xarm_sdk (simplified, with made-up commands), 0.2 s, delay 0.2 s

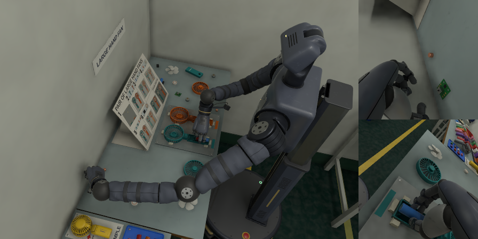R 329 42 36, 0 0 -100, -20 98 0, 12, tips 15 32 124, 24 59 126, 6 60 125, -10 43 56, -22 42 51. L 681 492 52, 55 18 -82, -37 93 -5, 24, tips 16 -20 108, 17 -74 108, 6 -43 74, -9 -40 66, -22 -39 60. Base. Camera 159 880 1169, 22 -61 -76, -91 -40 6
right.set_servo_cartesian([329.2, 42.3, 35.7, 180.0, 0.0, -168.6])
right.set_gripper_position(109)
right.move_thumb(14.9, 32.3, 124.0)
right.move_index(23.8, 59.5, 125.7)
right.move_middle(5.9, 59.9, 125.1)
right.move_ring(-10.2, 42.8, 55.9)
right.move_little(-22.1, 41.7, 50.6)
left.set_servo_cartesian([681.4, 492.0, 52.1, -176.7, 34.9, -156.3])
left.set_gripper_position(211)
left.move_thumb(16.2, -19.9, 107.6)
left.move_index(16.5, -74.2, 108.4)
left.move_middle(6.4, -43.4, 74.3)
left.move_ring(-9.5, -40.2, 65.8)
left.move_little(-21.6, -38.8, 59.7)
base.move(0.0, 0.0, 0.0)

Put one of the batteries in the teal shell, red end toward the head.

right.set_servo_cartesian([329.4, 42.3, 31.2, 180.0, 0.0, -168.6])
right.set_gripper_position(0)
right.move_thumb(17.1, 48.7, 118.8)
right.move_index(22.3, 51.1, 122.7)
right.move_middle(6.1, 53.7, 122.2)
right.move_ring(-10.6, 42.3, 55.6)
right.move_little(-21.7, 41.7, 50.5)
left.set_servo_cartesian([681.3, 492.2, 52.1, -176.6, 34.8, -156.2])
left.set_gripper_position(170)
left.move_thumb(15.9, -22.7, 105.1)
left.move_index(17.1, -68.1, 106.1)
left.move_middle(6.7, -43.4, 73.0)
left.move_ring(-10.3, -40.2, 64.9)
left.move_little(-20.7, -39.2, 58.8)
base.move(-0.1, 0.0, 0.0)
